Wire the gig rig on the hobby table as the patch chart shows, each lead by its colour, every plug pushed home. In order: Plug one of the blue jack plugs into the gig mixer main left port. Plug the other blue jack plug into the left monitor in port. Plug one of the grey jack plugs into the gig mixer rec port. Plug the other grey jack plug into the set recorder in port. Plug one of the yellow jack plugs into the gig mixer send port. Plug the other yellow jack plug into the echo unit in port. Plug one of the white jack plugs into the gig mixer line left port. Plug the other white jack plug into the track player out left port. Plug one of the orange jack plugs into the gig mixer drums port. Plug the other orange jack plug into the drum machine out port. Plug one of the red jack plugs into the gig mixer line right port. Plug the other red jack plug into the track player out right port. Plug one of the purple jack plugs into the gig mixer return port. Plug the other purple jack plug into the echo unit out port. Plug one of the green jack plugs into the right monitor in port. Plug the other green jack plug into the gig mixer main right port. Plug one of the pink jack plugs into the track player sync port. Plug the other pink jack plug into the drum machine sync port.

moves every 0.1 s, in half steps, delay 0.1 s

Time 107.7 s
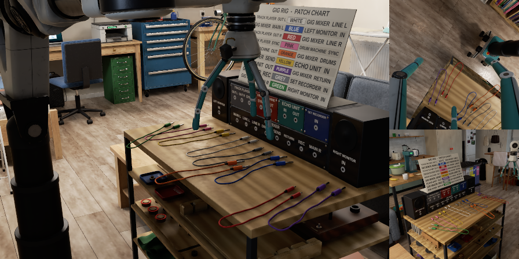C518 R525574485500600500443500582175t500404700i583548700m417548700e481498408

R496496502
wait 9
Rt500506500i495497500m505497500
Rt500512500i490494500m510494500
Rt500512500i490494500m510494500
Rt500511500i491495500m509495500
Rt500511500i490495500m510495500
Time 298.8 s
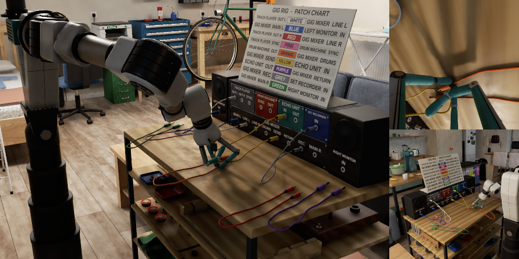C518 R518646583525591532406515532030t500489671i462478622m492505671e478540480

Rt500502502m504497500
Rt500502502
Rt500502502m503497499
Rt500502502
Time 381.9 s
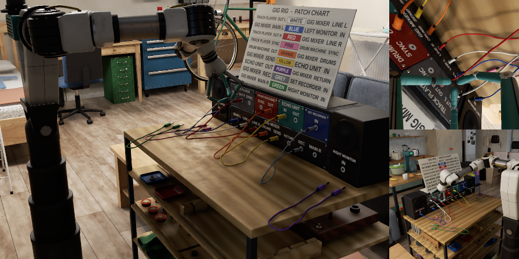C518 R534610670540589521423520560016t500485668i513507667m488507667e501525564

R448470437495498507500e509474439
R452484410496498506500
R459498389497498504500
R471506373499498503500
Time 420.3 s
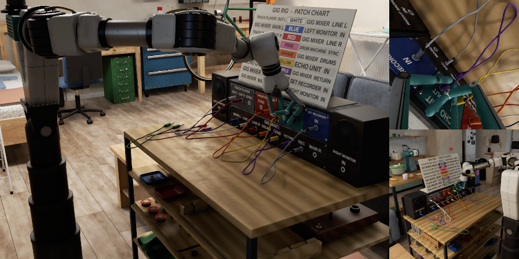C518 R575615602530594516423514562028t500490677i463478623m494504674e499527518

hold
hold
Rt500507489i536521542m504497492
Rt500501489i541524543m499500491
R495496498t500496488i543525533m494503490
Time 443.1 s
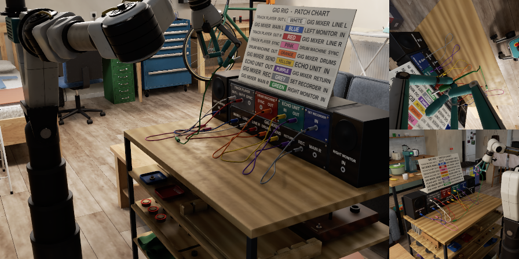C518 R523561567531592524417514554028t500490675i462478623m493505673e465524469

R543496359497506499500
R541498360498506501500
R541498360498506501500
R544502365497506499500
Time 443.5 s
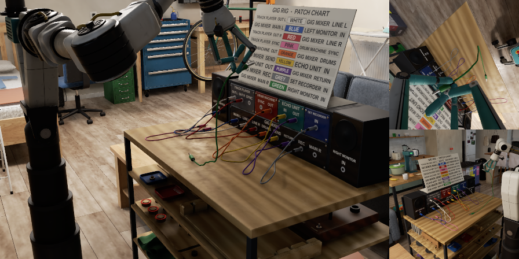C518 R531561544531592523419514556028t500490675i462478623m493505673e453530461

R546508375497506499500
R554528407
R561554444499506498500
R571580484499506498500
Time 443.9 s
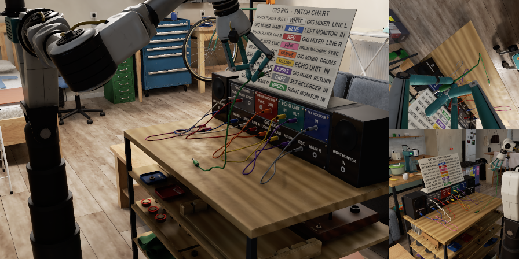C518 R540566524532592522420514559028t500490675i462478623m493505673e448532458

R578598512499506498500
R582608528497506499500
R580606533
R556578525499504498500
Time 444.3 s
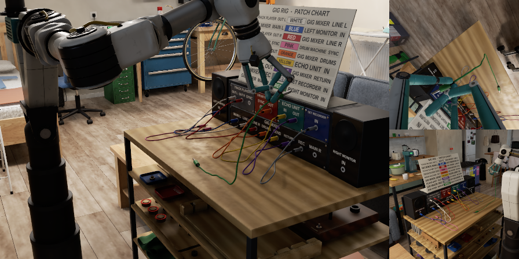C518 R554583527532593520422514561028t500490676i462478623m493505673e455531462

R530542514
hold
hold
hold
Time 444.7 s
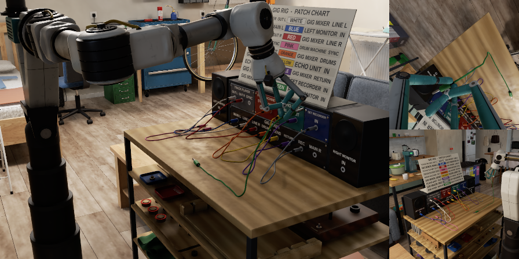C518 R558588528533592519423514562028t500490676i462478623m493505673e458530463

hold
hold
R495496503
hold
hold
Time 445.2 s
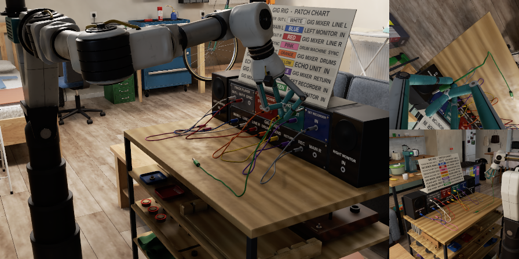C518 R558588528533592520423515562028t500490676i462478623m493505673e458530463

R496494502
hold
hold
hold
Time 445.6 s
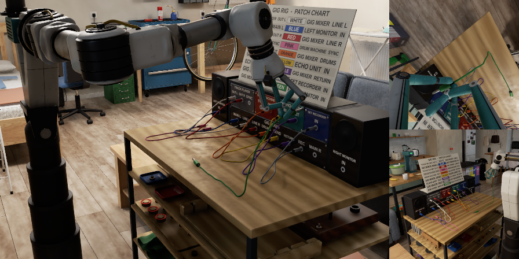C518 R558588528533592520423515562028t500490676i462478623m493505673e458530463

R524534512500502500500
R552570523
R573604532500504500500
R582614537500506500500
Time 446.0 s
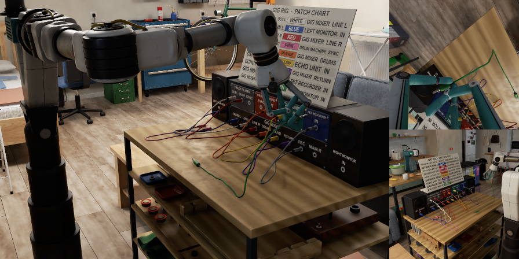C518 R566599532533593519423514563028t500490676i462478623m493505673e463530467

R578616539499506498500
R575616541499506498500
R569614543499506498500
R564602542e568520571
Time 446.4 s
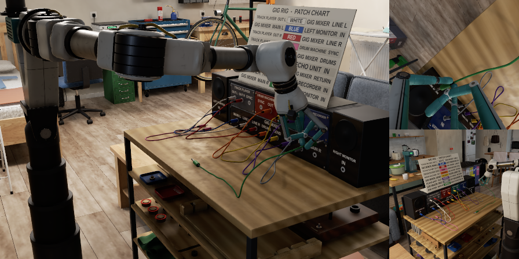C518 R579619538533593518425514565028t500490676i462478623m493505673e475533477

R543558536499506498500
R522510529
R503478523501506497500
R494478519499506498500
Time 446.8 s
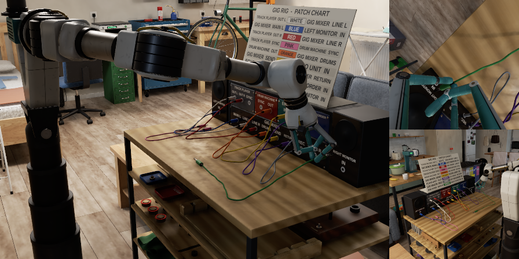C518 R583623543534593517427514567028t500490676i462478623m493505673e481534484

R503516519499506498500
R517558520
R529582521500504500500
R533580521
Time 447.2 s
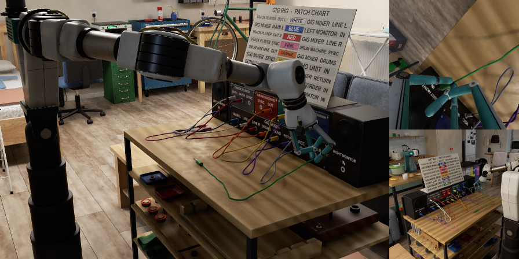C518 R586629546534593516429515569028t500490676i462478623m493505673e484536488

R529558517
R520534512
R510514506
hold
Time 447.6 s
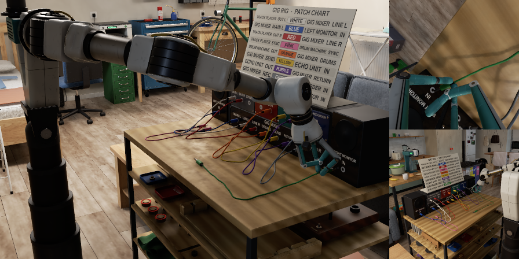C518 R590637548534593516429514569028t500490676i462478623m494505673e488539494

hold
hold
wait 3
R501498502496498502500
R508498503496496505500
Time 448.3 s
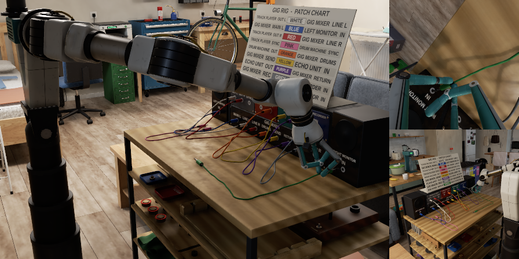C518 R590637548534593516429515569028t500490676i462478623m494505673e488540494

R512498505495494507500
R513498504495494507500
R511498503
R509496504
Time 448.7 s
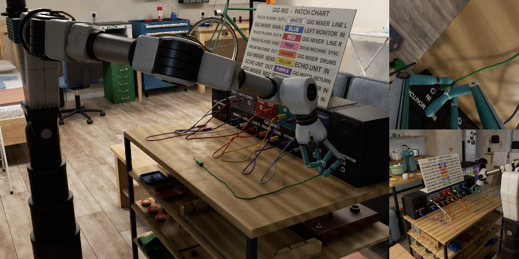C518 R592638548531594514427514567028t500490676i462478623m494505673e491540499

R507496505
R507496505
R505496506
R505496504
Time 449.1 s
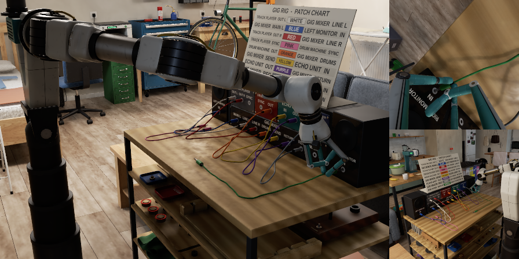C518 R594638549530594514426514566028t500490676i462478623m493505673e492540502

hold
hold
hold
hold
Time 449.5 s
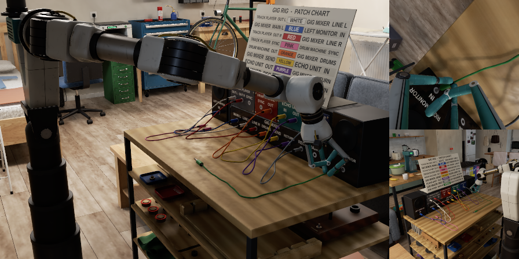C518 R595638549530594513427514566028t500490676i462478623m493505673e493540502

R499496503
R503496505
R507496505
R509496509
R511494508
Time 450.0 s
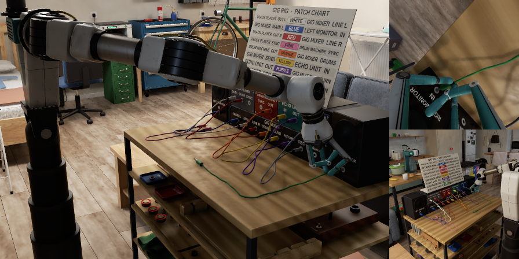C518 R596638550530595513427514566028t500491675i462478623m494506673e493541504

R513494509
R514494511
R513496509
R513494512
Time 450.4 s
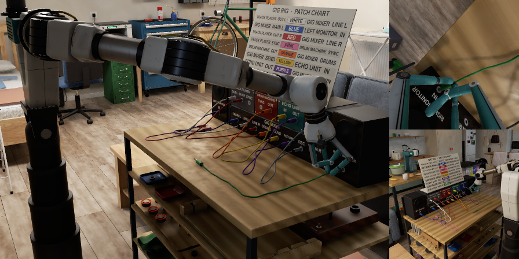C518 R598638550530595513427514567027t500492675i462478623m495506673e494541506

R515494512
R515494512t500500501e511498530
R516494514m500494499e512500532
R515494512
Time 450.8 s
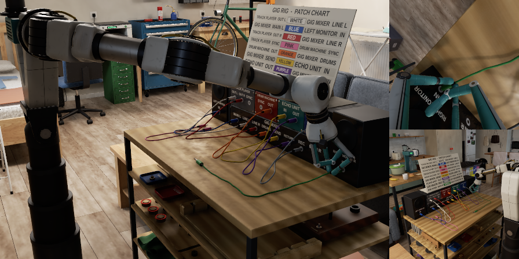C518 R600638551530594514427514567027t500492675i462478623m495506672e495541509

R511494512
hold
hold
R501496506
R498496505
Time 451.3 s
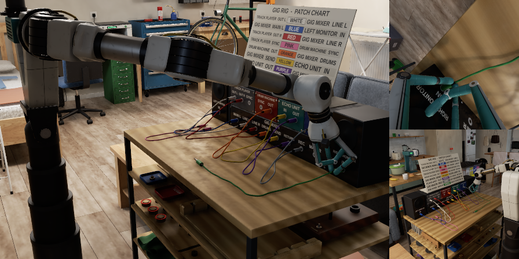C518 R601638551530594513427514567027t500492675i462478623m495506672e496541510

R495496503
R492496502
R492496502
hold
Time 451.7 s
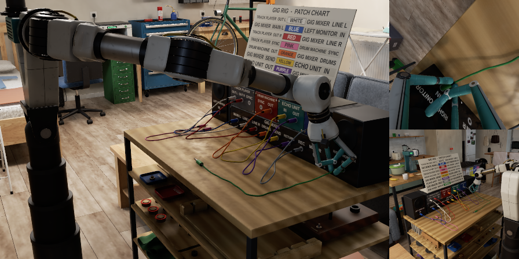C518 R600638551530594514427514567028t500491676i462478623m494505673e496541509

R494496501
hold
hold
Rt500501500m502497498
hold
hold
R496496500
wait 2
R495496498t500501500m501498499
Rt500500499m501500500
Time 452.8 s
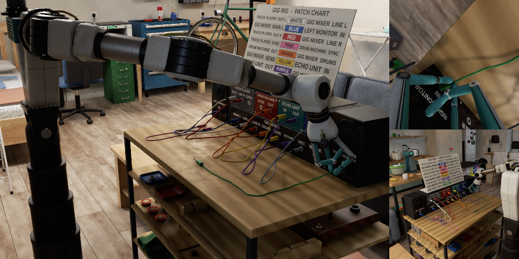C518 R600638551530594514426514566029t500490676i462478623m493505673e495541509

R493494499t500499500i501500501m499501500
R493494499t500498500i502501501m498501500
R490490498t500497500
R487486496t500497498i508505510m497501498
R477476489t500497495i519511525m495502496
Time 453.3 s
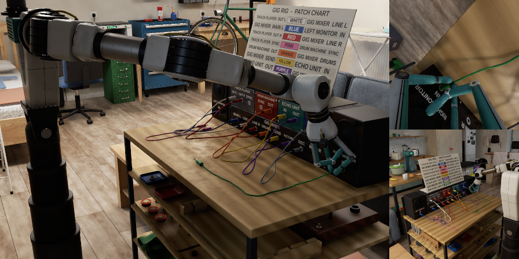C518 R599637551530594513427514566031t500487676i464479624m491506673e495540507

R465466484t500496494i532519532m494503496
R450454481500496500500t500498495i533519526m497501497
R439446482500490500500t500500497i526515518m500500498
R427436490502482499500t500502498i516510511
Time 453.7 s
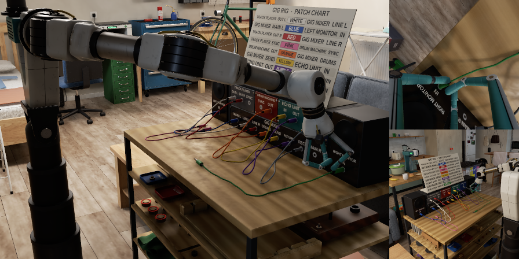C518 R593631548530594514425514565010t500484669i502501661m486508668e490537498

R421430500502472499500i509506506
R415424510503464501500
R412422518503458501500i503501501
R409428524503454501500
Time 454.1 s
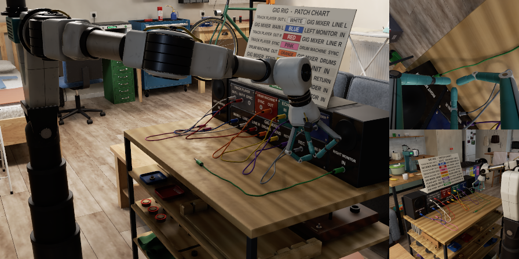C518 R580620549528594520415514551016t500485668i511507667m487508668e483533486

R407438529503452501500
R402456537503452501500
R398472543503452501500
R395486549504452503500
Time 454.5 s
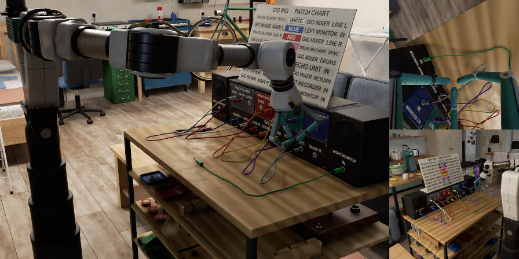C518 R564612555522594528405514527016t500485668i512507667m487508668e476532478

R394494552504454503500
R395496554503454501500e480494479
R394498556503454501500
R394496556503452501500
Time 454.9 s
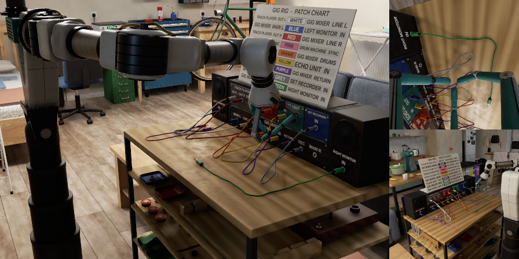C518 R547611563513593534401514502016t500485668i512507667m487508668e473531475

R393498555504452503500
R393498555503452501500
R395502554504454500500
R398512552504454500500
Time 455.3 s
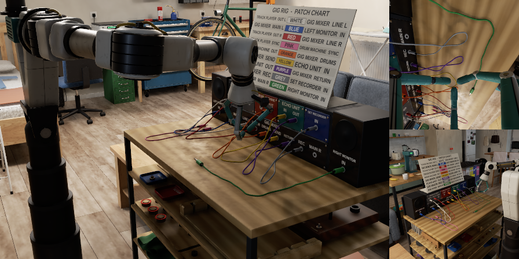C518 R530611572504593537404514476016t500485668i512507667m487508668e471531473

R406526548503454501500
R414548542503452501500
R419566539503452501500
R426578535503454501500
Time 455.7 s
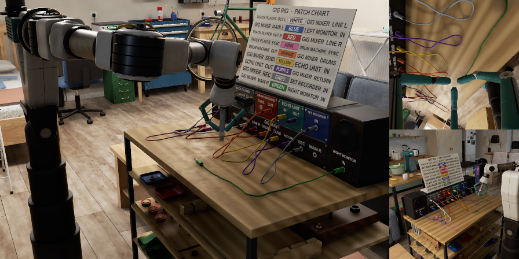C518 R516617579495592538412514455016t500485668i512507667m487508668e473533475

R431578533503456501500e524510521
R446564525503464501500e519512520
R460546518503474501500e514510515
R474526511e505508504
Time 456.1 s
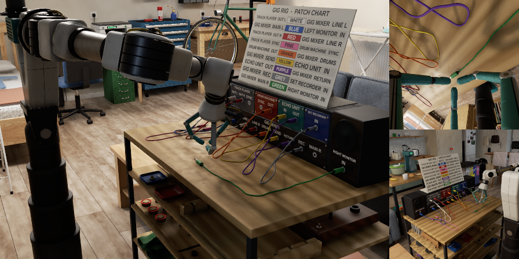C518 R506629584485592537425514436016t500485668i512507667m487508668e476535479

Re500504500
hold
hold
hold
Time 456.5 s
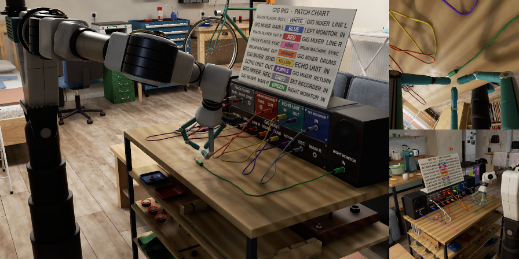C518 R503631585484591537427514433016t500485668i512507667m487508668e477536479

hold
Ri493497504
Ri488494493
Ri488493492
Ri488493491
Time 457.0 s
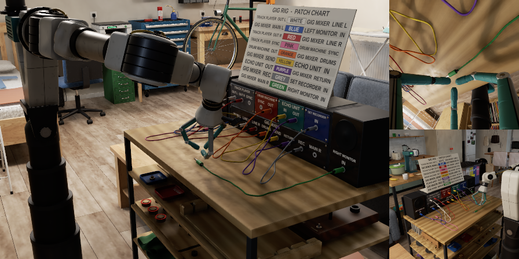C518 R503631585484591537427514433010t500485668i503502665m487508668e477536479

Ri489494491
Ri490494490
Ri490494490
Ri491494489
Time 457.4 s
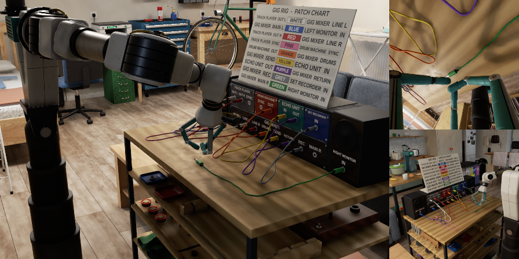C518 R503631585484591537427514433016t500485668i489493651m487508668e477536479

Ri491495489
Ri492495490
Ri493496492
Ri493496493
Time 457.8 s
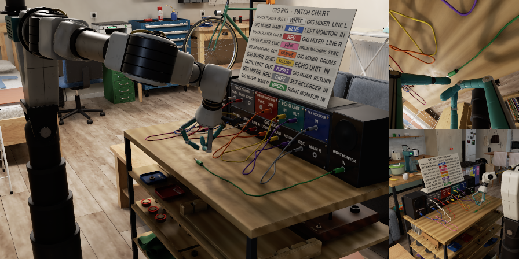C518 R503631585484591537427514433024t500485668i479488639m487508668e477536479

Ri493496494
Ri493496494
Ri493496494
Ri494496493
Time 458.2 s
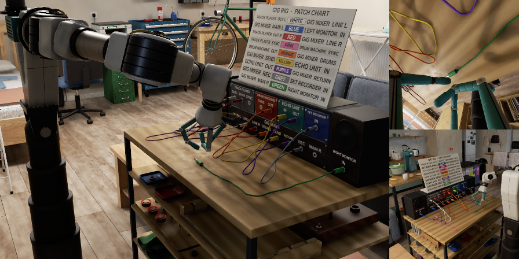C518 R503631585484591537427514433031t500485668i469482630m487508668e477536479

R498500501i494497493
Ri495498494
hold
R498498501
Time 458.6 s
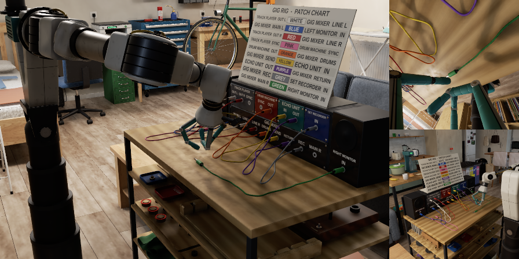C518 R504631585484591537427514433036t500485668i462479623m487508668e477536479

hold
hold
R496516502
R496534502499498498500
R496554502
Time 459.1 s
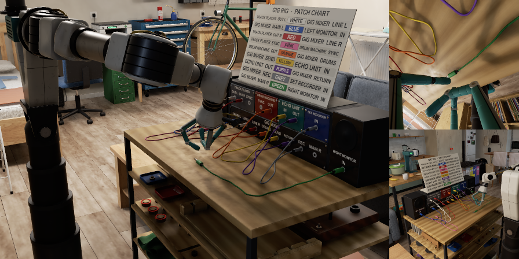C518 R504634585483591537427514433036t500485668i462479622m487508668e477536480

R496562502
R496558505e511514512
R494546505e511510512
R496530506502500499500
